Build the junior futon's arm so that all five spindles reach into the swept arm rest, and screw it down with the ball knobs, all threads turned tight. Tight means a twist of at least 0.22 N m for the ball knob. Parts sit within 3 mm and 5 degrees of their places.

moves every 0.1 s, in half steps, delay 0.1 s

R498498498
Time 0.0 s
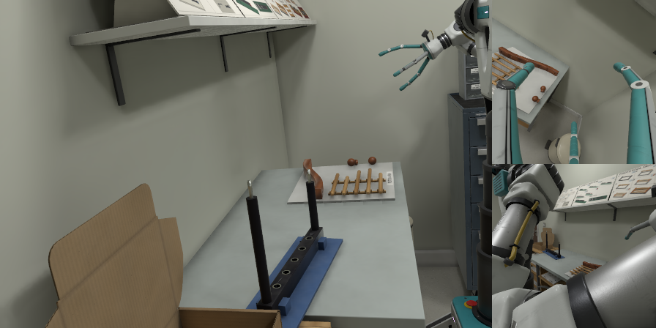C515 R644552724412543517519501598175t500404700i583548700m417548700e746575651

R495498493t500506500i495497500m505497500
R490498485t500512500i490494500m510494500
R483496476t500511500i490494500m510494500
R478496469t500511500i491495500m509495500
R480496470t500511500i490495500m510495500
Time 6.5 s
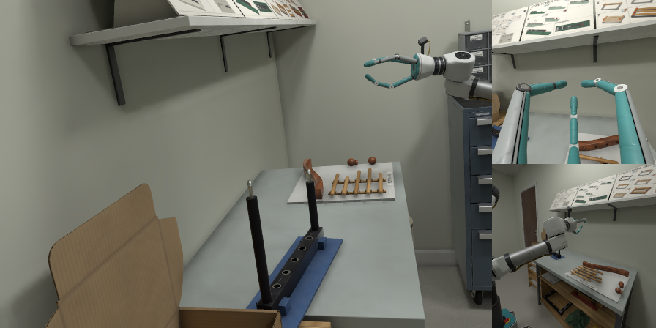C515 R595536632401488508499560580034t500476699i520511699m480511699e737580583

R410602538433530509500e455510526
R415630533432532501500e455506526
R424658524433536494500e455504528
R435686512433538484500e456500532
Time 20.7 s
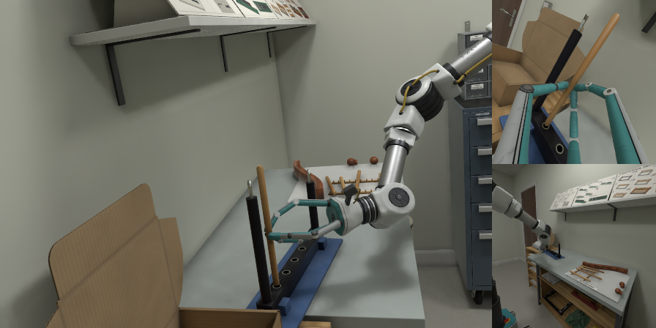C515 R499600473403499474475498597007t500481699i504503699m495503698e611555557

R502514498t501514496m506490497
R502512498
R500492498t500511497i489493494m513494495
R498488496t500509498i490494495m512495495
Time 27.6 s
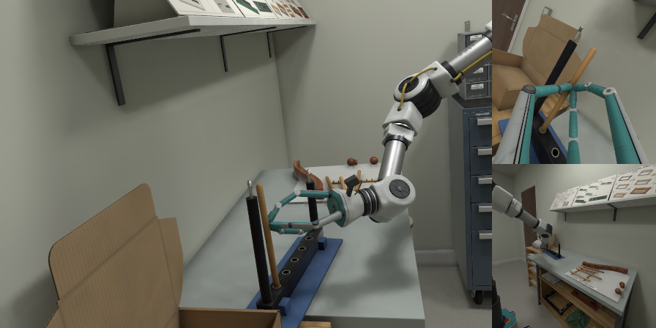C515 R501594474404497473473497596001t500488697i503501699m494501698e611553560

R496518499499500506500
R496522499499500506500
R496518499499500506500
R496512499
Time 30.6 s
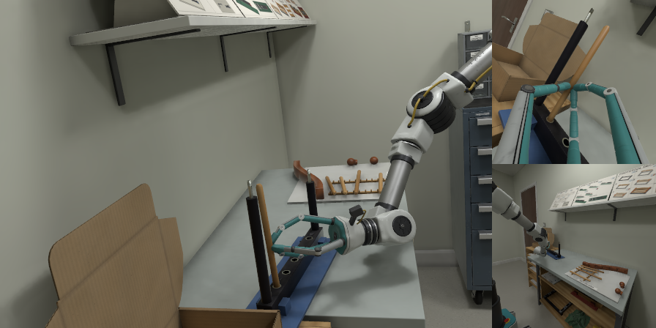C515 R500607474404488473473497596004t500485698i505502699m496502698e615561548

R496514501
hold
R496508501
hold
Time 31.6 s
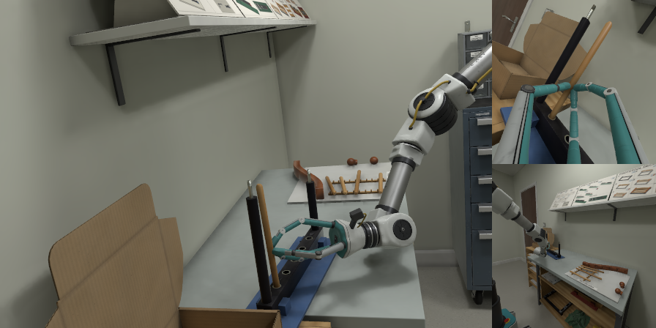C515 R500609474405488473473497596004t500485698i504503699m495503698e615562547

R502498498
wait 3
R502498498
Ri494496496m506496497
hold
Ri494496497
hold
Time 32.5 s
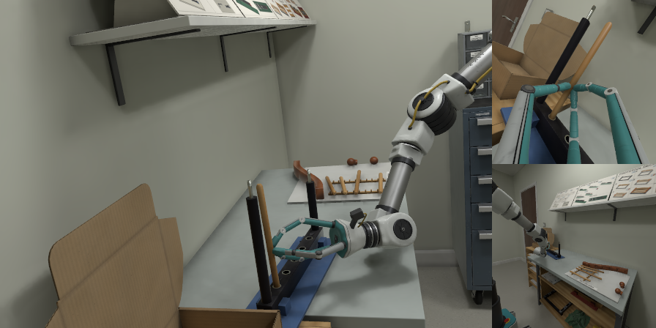C515 R501609473404488473473497596005t500485698i504503698m495503699e615562547

Rt500502500i497498499m503498499
Rt500501500i501500500m499500500
Rt500499500i502500500m498500500
Rt500498500i502501500m497501500
Rt500497500i502501500
Rt500497500i502502500m497502500
Rt500491500i510506500m490506500
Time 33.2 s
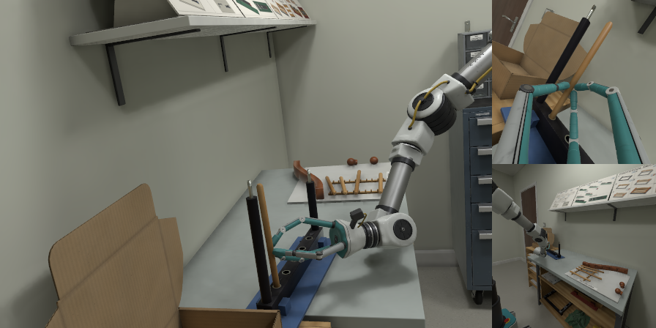C515 R500609473404488473473497596011t500482698i507504699m492504699e615562547

Rt500489501i513507501m488507501
Rt500493501i510506501m491506501
Rt500499501i505503501
R504498499t500503500
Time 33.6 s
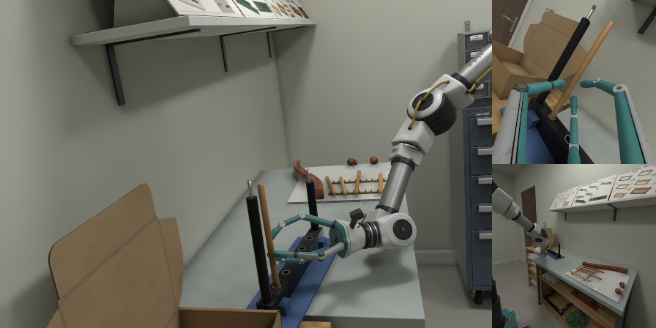C515 R500609473404488473473497596036t500472699i519511699m480511699e615562547

R508502503500502498500t500503500
R522502511499506494500t500502500
R543500521497510490500
R565490532494512487500
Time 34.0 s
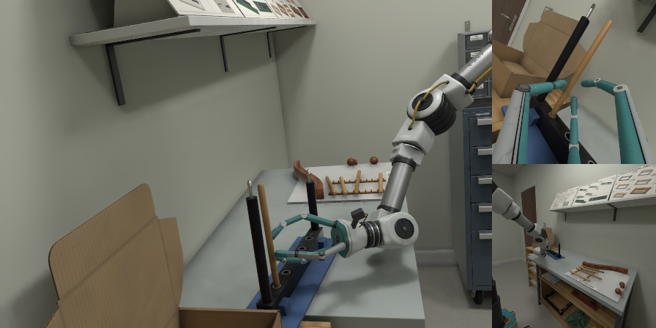C515 R502609475404490475475498597035t500475699i520512700m480512699e616563548

R582480546492516483500
R592472561490518481500
R596468576489522479500
R598466590487524477500e542498608
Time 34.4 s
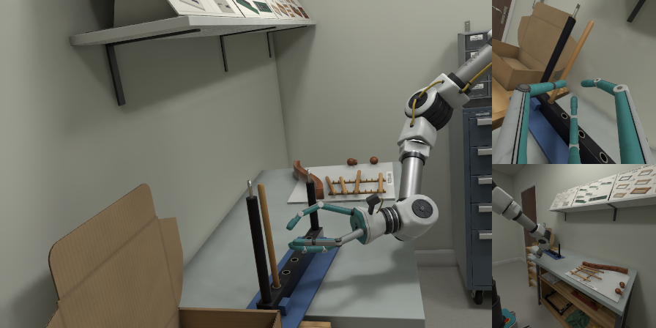C515 R514607483401498483483504598035t500475699i520512700m480512699e619564562

R596464603485528474500e546494605
R593466613482532472500e549492601
R588468624482538468500
R583472631480542466500t500501500
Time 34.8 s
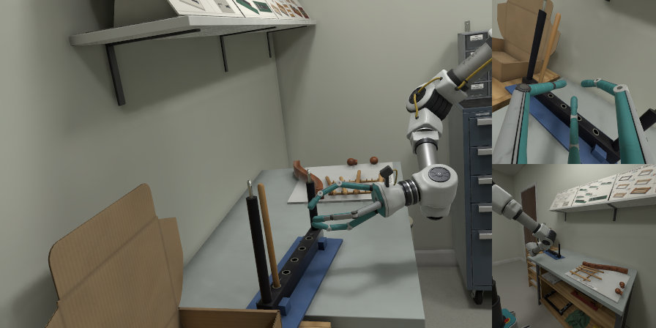C515 R528603501401513497499514599035t500475699i520512700m480512699e626563580

R576474637479544464500
R572482640477548465500
R565486643475550465500
R561492645473552465500
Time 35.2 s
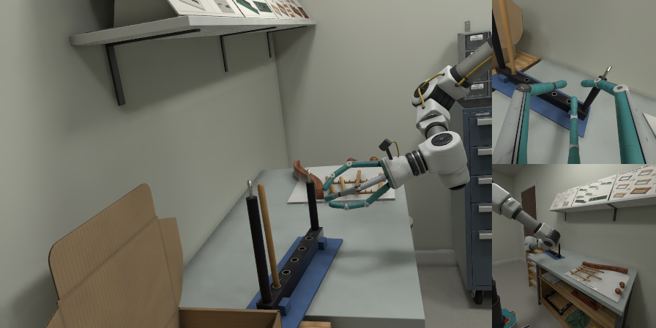C515 R540601524407533518526523594035t500476699i520512700m480512699e635561593

R555494646473554465500
R551498649471554465500
R547502647471554465500
R543504650470556468500
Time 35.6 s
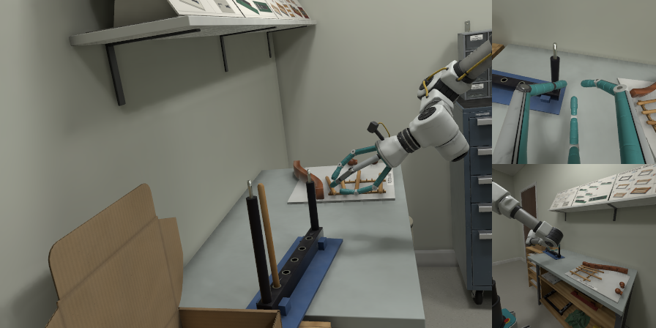C515 R550602549423553535555528579035t500476699i520512700m480512699e642559603

R539508650468556468500
R539510650468556470500
R538512652466554472500
R538514652464554472500
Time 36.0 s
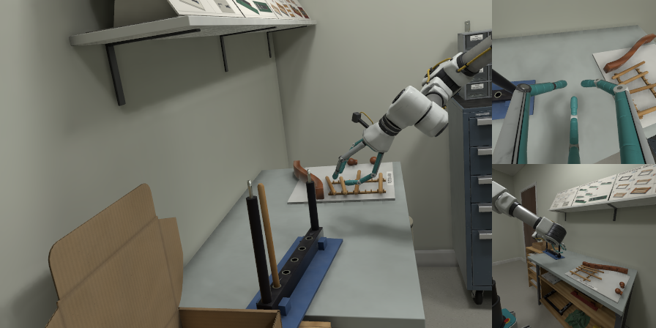C515 R557605574446572544580528553035t500476699i520512700m479512699e650553613

R538516656462552475500
R538518656460552475500
R541518660461550477500
R543520660459548479500
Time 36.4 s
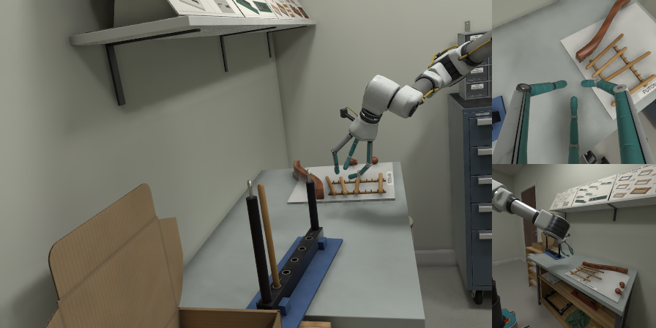C515 R564610599470587540595523523035t500476699i520512700m479512699e659544622

R547520661457546479500
R553522661457544481500
R559522660455542482500
R561526649458538483500
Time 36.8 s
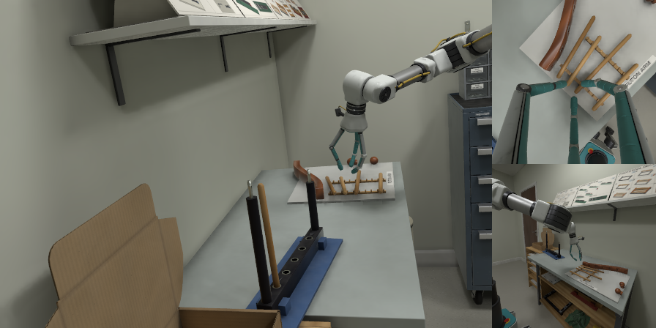C515 R573614623489596524599513494035t500476699i520512700m479512699e668534629

R563530629460534487500
R555534596466528490500
R540536559477518493500
R524530527
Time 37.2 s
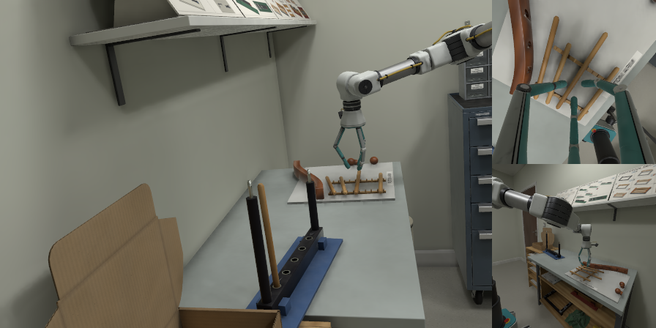C515 R582620642499600504597502474035t500476699i520512700m480512699e673529632

R511518509496504499500
hold
hold
R504498498
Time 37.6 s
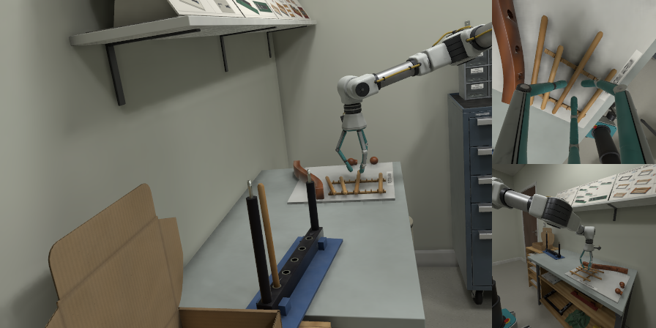C515 R584623645500600500596500472035t500476699i520512700m479512699e673530632

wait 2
R502502498
R502508498
R504518498
R504528498500498500500
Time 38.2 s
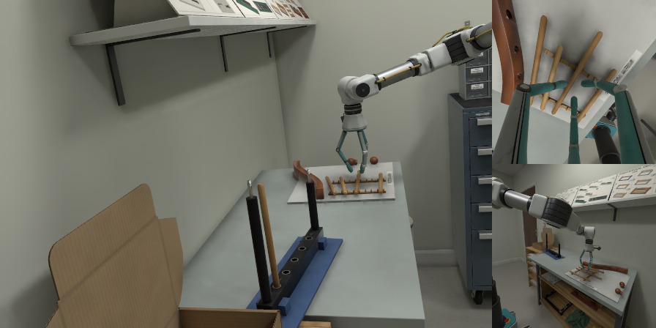C515 R584624645500600500596500471035t500476699i520512700m479512699e673530632

R504538498
R504542498
R502538498
R502532498
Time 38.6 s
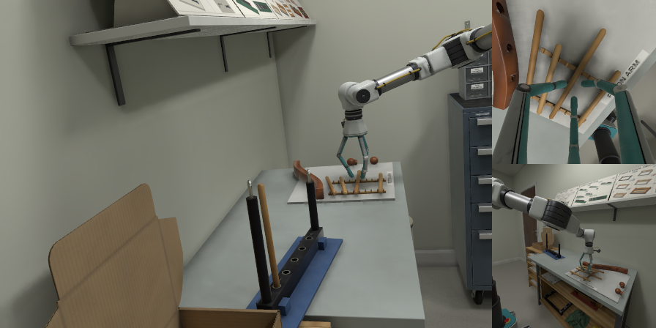C515 R585630644501600500596499472035t500476699i520512700m479512699e673532631

R502522498
R504514498
hold
hold
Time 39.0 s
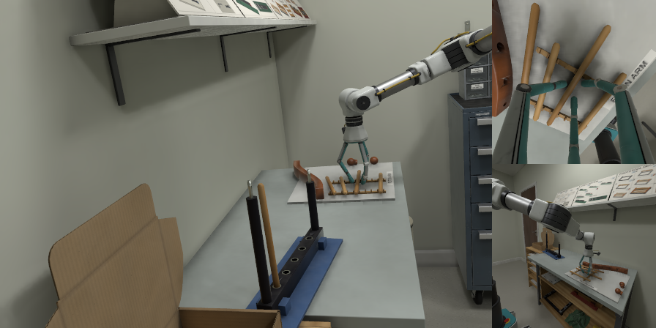C515 R585635645501600500596500472035t500476699i520512700m479512699e672534631

R502498498
Rt500502500i498499500m502499500
Rt500505500i495497500m504497500
Rm504497500
Rt500505500i495497500m504497500
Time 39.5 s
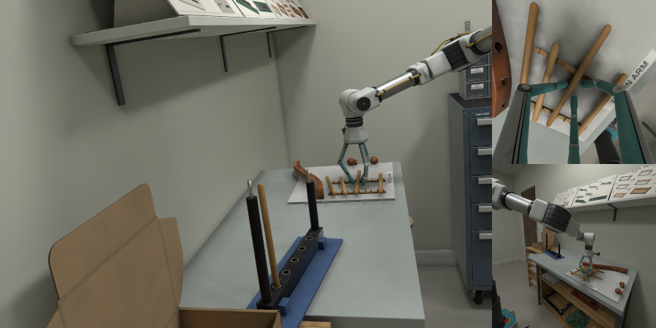C515 R585635645500600500596500472030t500479699i518511700m481511699e672534630

Rt500505500i495497500m504498500
Rt500499500i495497500m504498500
Rt500499500i495497500m504498500
Ri495497500m504498500
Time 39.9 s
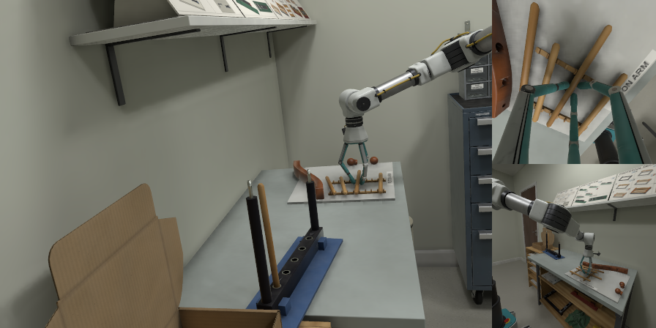C515 R584635645500600500596500472019t500482700i512507700m487507699e672534630

Ri495497500m504498500
Ri495497499m504498500
Ri494496499m504497500
Ri499499499m504497500
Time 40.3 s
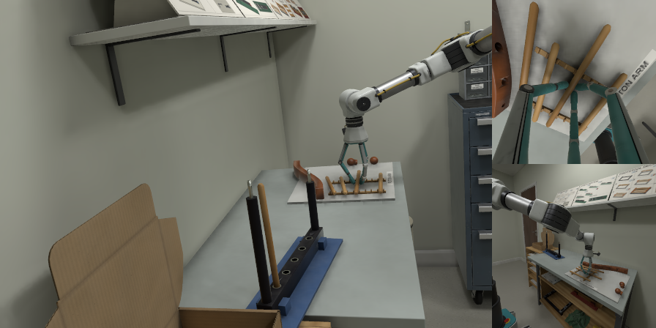C515 R585635645500600500596500472013t500480700i507505700m491505700e672534630

Rt500503499i499498499m502499499
Rt500508498i494495497m506496497
Rt500512497i488491495m510493495
Rt500513496i486490493m512492494
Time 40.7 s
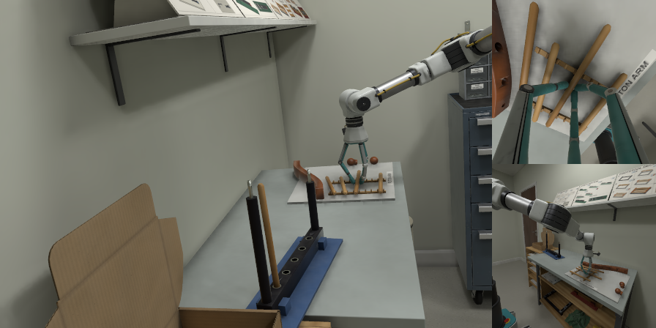C515 R585635645500600500596500472009t500481700i505504700m494504699e672534630

hold
hold
Ri488490494m511492495
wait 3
R501482496500500502500e499488504
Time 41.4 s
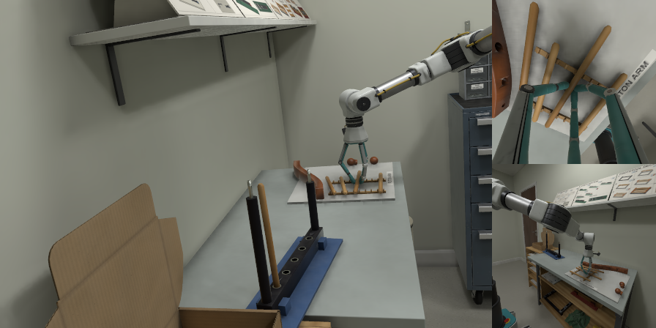C515 R585635645500600500596500472007t500482700i504504699m495504699e672534630

R499466490502498504500
R492444471507492509500
R487432445514486516500
R476430410519478524500
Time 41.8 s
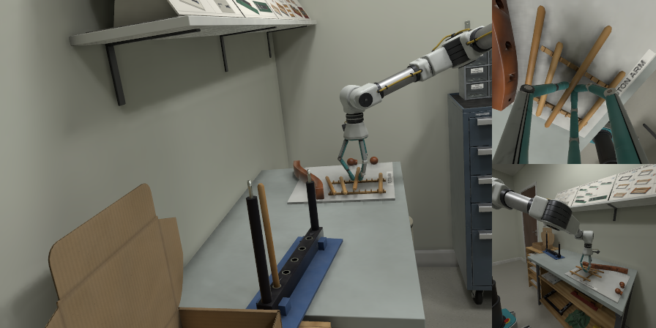C515 R584630643498600502597503474007t500482700i504504699m495504699e673532632

R469438381524474529500
R461450356528470533500
R458460346531468534500
R458466342533466536500i489489494
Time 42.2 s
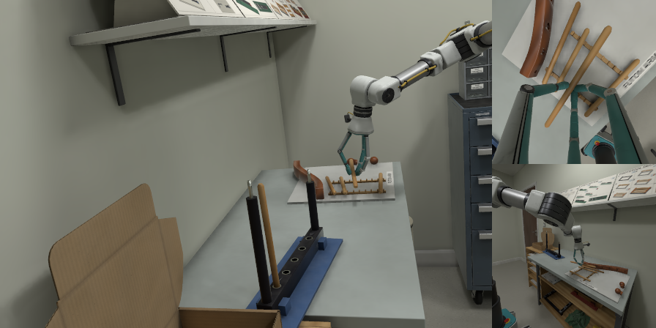C515 R577621626481597515597520490007t500482700i504504699m495504699e678528634

R458470342533464538500
R458472344533462538500
R458472346535462538500
R458470348537462538500
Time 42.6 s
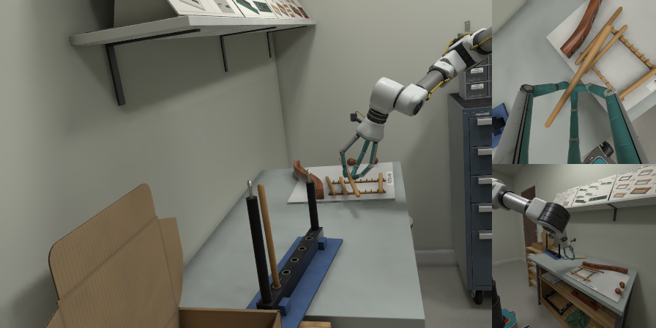C515 R569616603459588525591539514007t500482700i504504699m495504699e676535631

R459470350539462539500
R459472352539462539500
R457472352541460539500
R457470354543460537500
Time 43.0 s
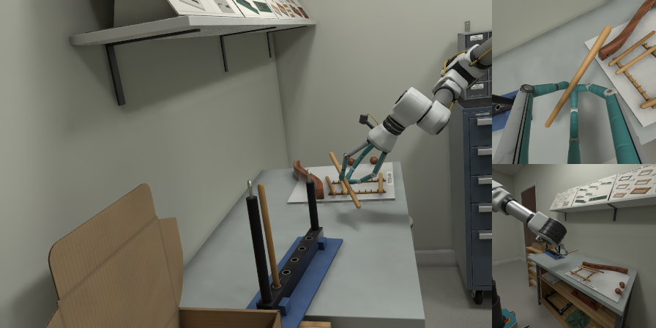C515 R561611580437571531576550541007t500482700i504504699m495504699e669549624

R455470355543458537500
R453470355543458537500
R451470355543456537500
R447470356543456535500i489488494m510491495
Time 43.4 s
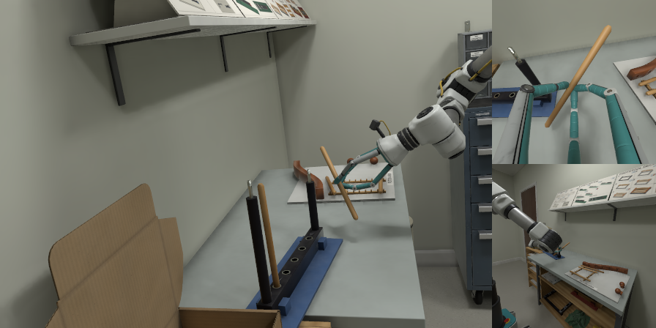C515 R553605557418550529554550567007t500482700i504504699m495504699e661561613

R445470356543456535500
R441470356543456533500
R439472357542456531500
R434472359540456529500
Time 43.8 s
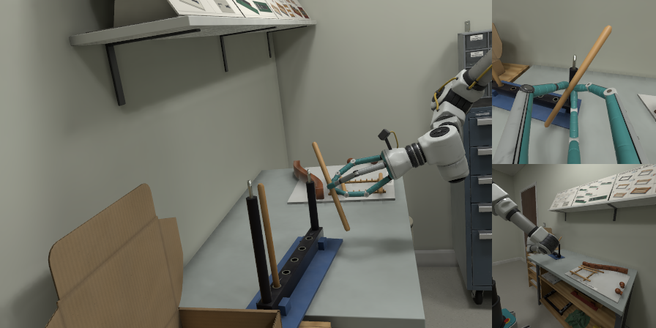C515 R543600534405528517528540588007t500482700i504503699m495503699e652568602

R428474360538456529500
R420478361536456528500e422484445
R412482364536458526500
R401488372533460522500i490489495
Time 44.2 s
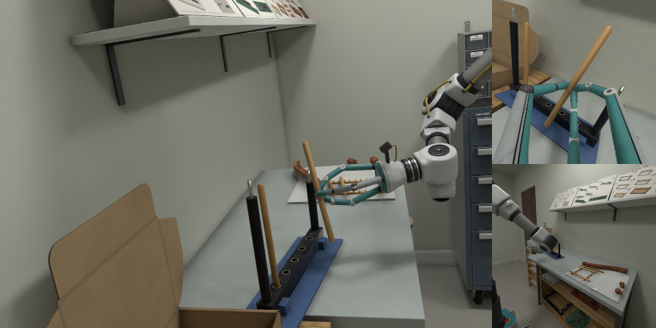C515 R531595511401510498501522597007t500481700i504503699m494503699e641569592

R394496382531462520500
R393502407524468515500
R402510430520474512500
R424510457513482506500
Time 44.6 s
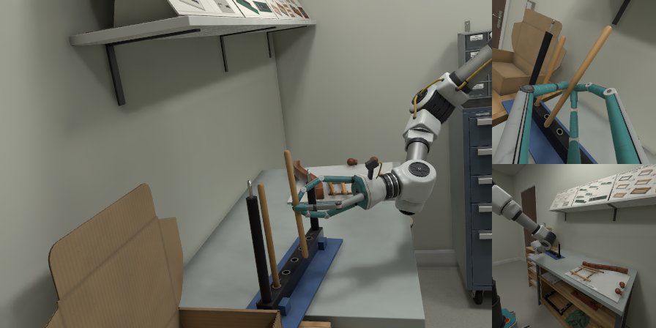C515 R514594492402501481481505598007t500481700i504503699m494503699e628565580

R448510474509488505500
R472504487
hold
hold
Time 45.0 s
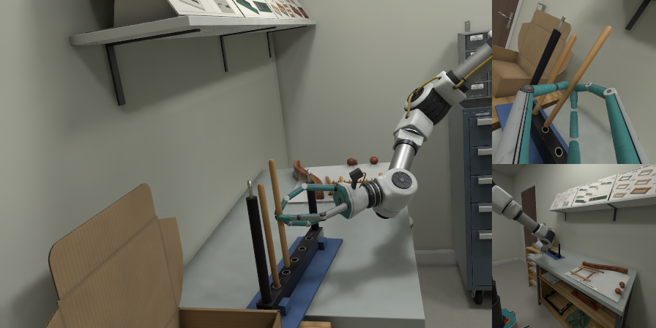C515 R506596487403499474474500597007t500481700i504503699m494503699e623563574

hold
R502498500
Rt500513496i491488495m509492496
R502498500502500500500
R502500498
R502504498504500501500
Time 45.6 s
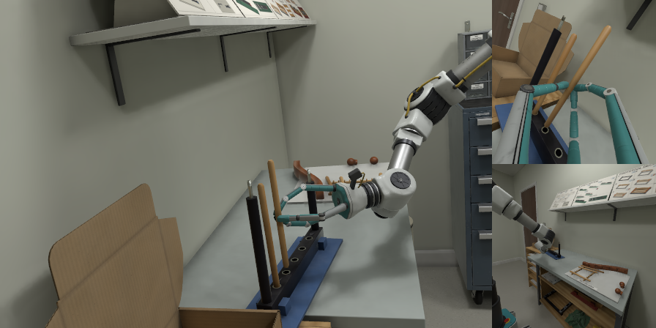C515 R506596487403499474474500597007t500481700i504503699m495503699e622562574

R502508500
R502512500504500503500
R502512500
R502512498
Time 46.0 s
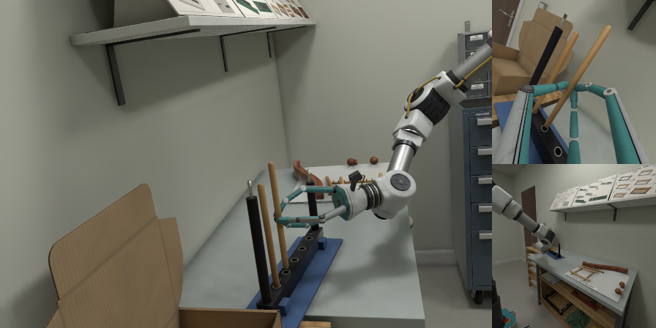C515 R505597487403499474474498596007t500481700i504503699m495503699e622563573

R502512498
R502512498
R502512498
R502512498
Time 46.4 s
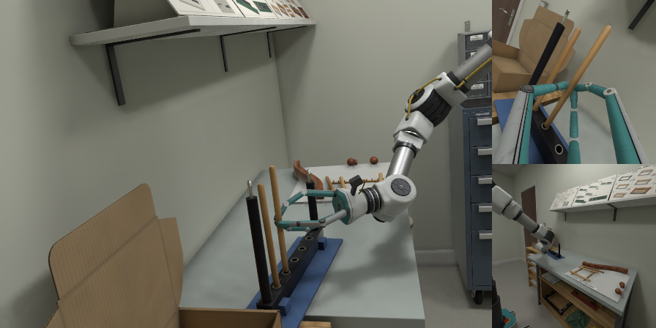C515 R505599487404498474474497596007t500481700i504503699m495503699e622563572

R502512498
R502512498
R502512498
R502512498
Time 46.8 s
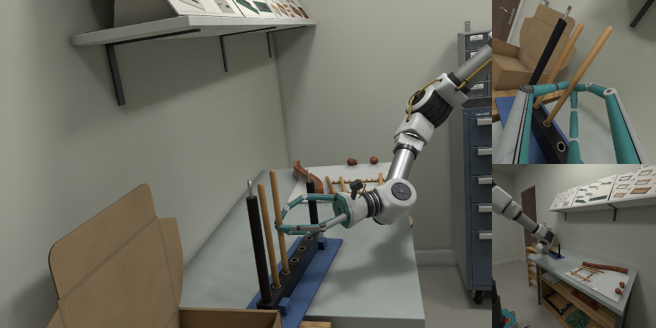C515 R505602487404498474474497596007t500481700i504503699m494503699e623564571

R502512498
R502512498
R502512498
R502512498
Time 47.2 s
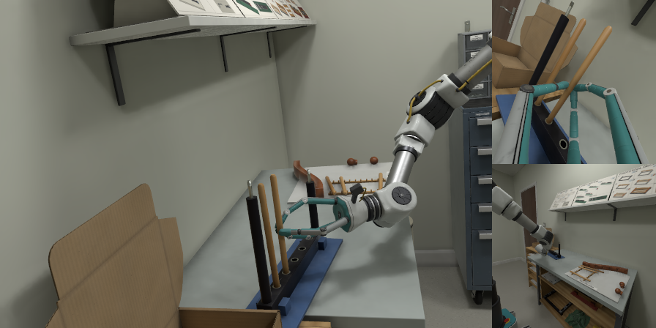C515 R505604487404498474474497596007t500481700i504503699m494503699e623565570

R502512498
R504512498
R504510498
hold
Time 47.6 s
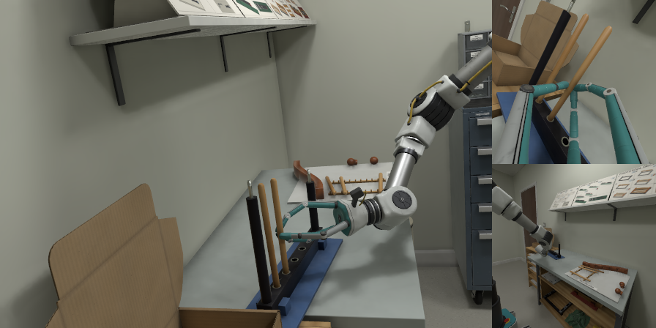C515 R505606487404498474474497596007t500481700i504503699m494503699e623566569

R502502498
Ri491487494m508493496
hold
hold
Rt500510497i493490496m506495497
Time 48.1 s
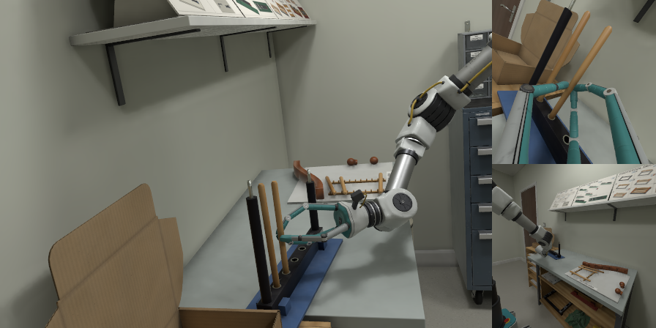C515 R505608487404498474474497596007t500481700i504503699m494503699e623566568

Rt500503499i498497499m502498499
Rt500499500i501500500m499500500
Rt500499500i501501500m499501500
Rt500499500i502501500m498501500
Rt500498500i502501500m498501500
Rt500495500i507503500m494503500
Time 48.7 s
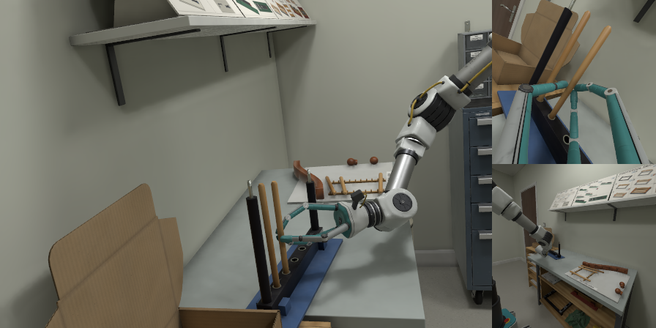C515 R505608487404498474474497596012t500479700i505504699m493504699e623566568

Rt500491500i515508500m488507500
Rt500495500i513507500m489507500
Rt500500499
R504498499t500503499
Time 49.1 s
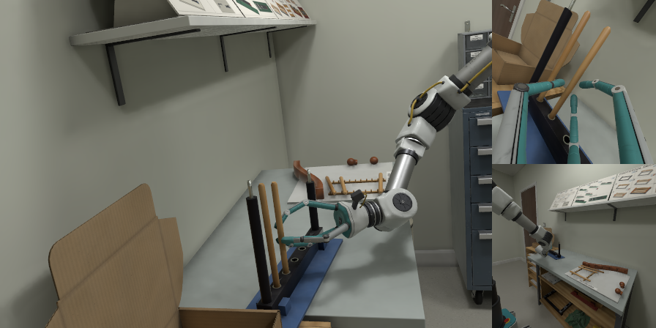C515 R505608487404498474474497596036t500471700i519511699m481511699e623566568

R514498502t500504500
R531498508498502498500
R561500522491506495500e530508545
R590500541487512490500
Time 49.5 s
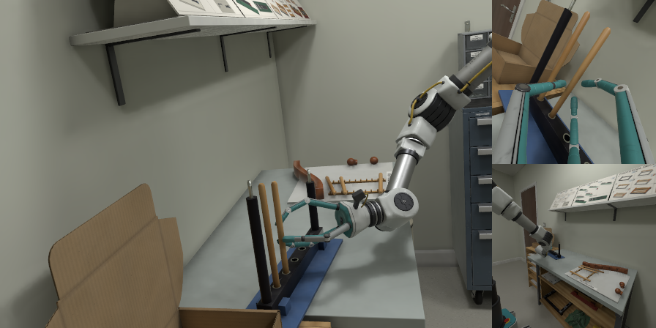C515 R507608488403499474474497597036t500475699i521512699m479512699e624566570

R609500567480518484500
R618502590473524479500
R615502610469530476500
R607502623464534474500e587506594
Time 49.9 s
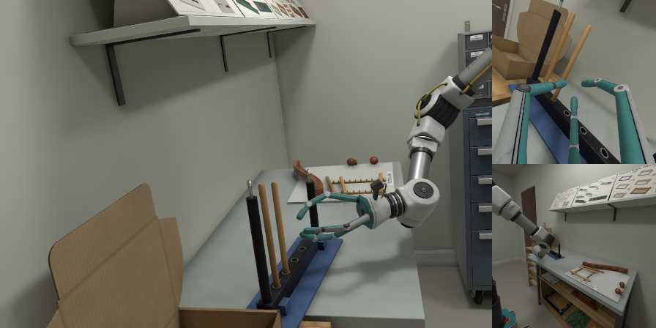C515 R522609497402504481482508598036t500475700i521512699m479512699e633569581

R594502633462536473500
R580502639460538471500i500499500
R571502642460540469500t500505499i494496499m505497499
R563500643457542467500t500501500i499499500m501499500
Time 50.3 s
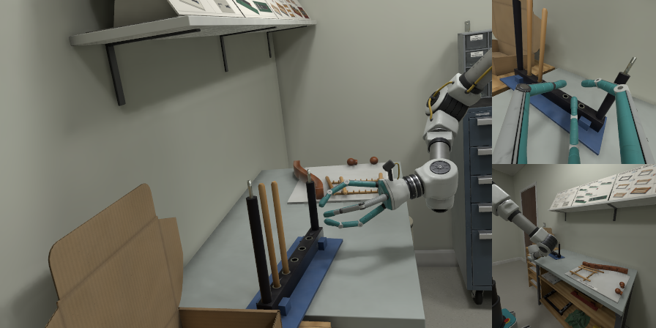C515 R537610519402518497503529596036t500475700i521512699m479512699e646569596

R555500644457544465500i501501500
R549500645457546465500m498501501
R545498647457546465500
R541498648457546465500e550432574
